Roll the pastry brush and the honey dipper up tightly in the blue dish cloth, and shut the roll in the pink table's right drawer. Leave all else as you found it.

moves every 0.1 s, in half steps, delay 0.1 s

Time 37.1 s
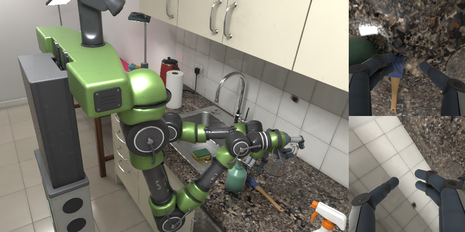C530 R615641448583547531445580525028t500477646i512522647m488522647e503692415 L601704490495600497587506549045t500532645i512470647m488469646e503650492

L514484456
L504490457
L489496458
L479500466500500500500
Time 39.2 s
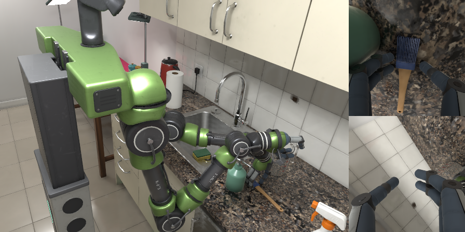C530 R615641448583547531445580524028t500477646i512522647m488522647e503692415 L602711478494600497588506548045t500531645i512469647m488469646e504646486

Li500505500
Lt500496500i500505500m500504500
Lt500496500i500505500m500504500
Lt500496500i500505500m500504500
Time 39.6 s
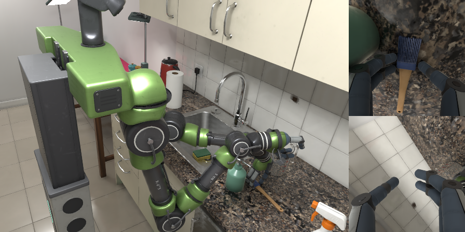C530 R615641448583547531445580524028t500477646i512522647m488522647e503692415 L602711478494600497588506548038t500529645i512475647m488474646e504646486

Lt500496500i500505500m500504500
Lt500501500i500502500m500504500
Lt500499500m500500501
Lt500496499i500503499m500502500
Lt500492498i500506498m500504499
Lt500491498m500506498
Lt500491498i500507498
hold
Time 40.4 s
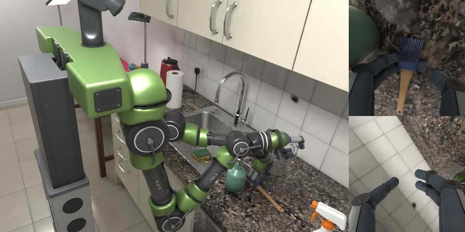C530 R615641448583547531445580524028t500477646i512522647m488522647e503692415 L602711478494600497588506548032t500527645i512478646m488477646e504646486

hold
L496496500
L496490500
L498474501
L503454505
L509428513
L513410525
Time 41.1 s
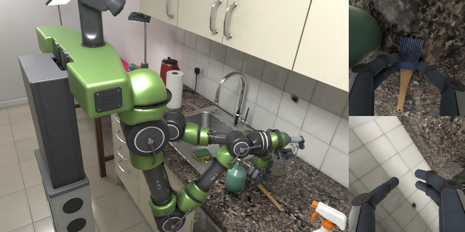C530 R615641448583547531445580525028t500477646i512522647m488522647e503692415 L602707478494600497588507548032t500526645i512478646m488477646e505646487

L502406545
L479414566
L454430587
L434444600
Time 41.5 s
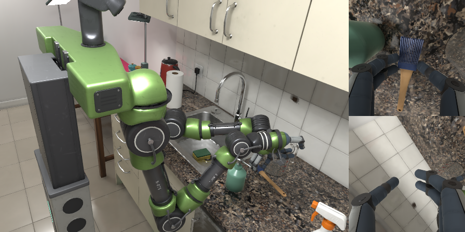C530 R615641448583547531445580525028t500477646i512522647m488522647e503692415 L603693486494600497588507548032t500526645i512478646m488477646e505645489

L421454605501500497500
L414460606502498495500
L407468605505496488500
L404474603508494482500
